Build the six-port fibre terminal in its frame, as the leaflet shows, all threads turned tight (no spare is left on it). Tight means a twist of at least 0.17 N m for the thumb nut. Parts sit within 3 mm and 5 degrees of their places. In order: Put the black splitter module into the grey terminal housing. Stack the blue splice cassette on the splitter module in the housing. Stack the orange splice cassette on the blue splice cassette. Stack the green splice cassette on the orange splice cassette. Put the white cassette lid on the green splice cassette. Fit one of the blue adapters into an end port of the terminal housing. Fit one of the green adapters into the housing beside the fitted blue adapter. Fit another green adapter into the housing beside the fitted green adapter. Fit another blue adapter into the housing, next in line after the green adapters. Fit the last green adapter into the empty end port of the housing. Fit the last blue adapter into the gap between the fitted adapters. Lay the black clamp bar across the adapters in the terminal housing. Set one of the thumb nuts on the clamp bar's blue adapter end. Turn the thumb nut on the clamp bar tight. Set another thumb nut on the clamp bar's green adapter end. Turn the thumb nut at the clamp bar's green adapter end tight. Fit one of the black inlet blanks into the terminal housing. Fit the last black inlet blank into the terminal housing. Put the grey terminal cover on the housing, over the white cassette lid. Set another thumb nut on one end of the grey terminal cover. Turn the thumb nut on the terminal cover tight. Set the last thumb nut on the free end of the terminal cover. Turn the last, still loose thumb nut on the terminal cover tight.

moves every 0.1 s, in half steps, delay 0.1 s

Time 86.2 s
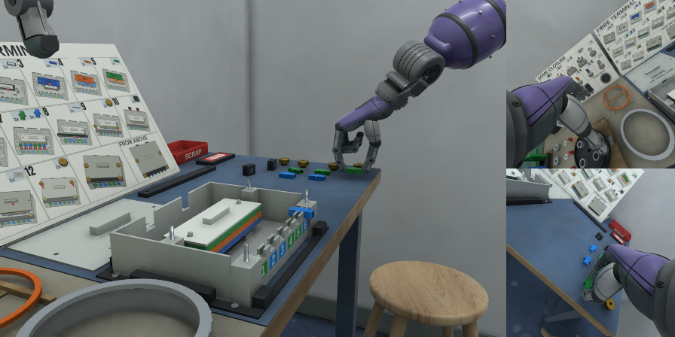C514 R547552460500600500403500526015t515526625i515568626m507544569r490540561e634465465 L459497314500600500591500458096t515512623i521394624m504394625r487393622e524440242

R457464408500506500500t501510498m500500497r500501497
R455470404500506500500
R455470401500506500500m500500497r500501498
R455472401500506500500
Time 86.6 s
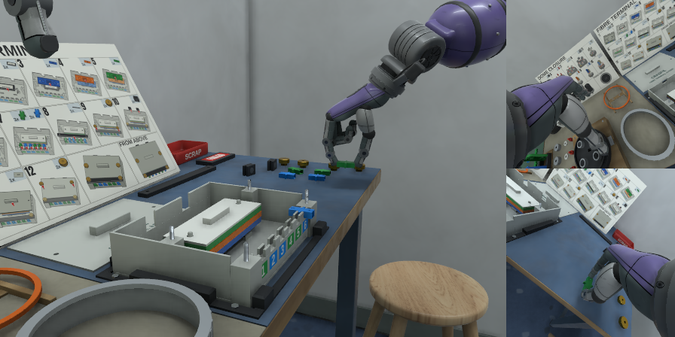C514 R539545442500600500404500529015t515526625i515568626m507544566r490541557e632478460 L459497314500600500591500458096t515512623i521394624m504394625r487393622e524440242

R455470401500506500500m500501498r500501499
R453470402500506500500e430582443
R453470402500504500500e421576438
R455472404500504500500e416568432
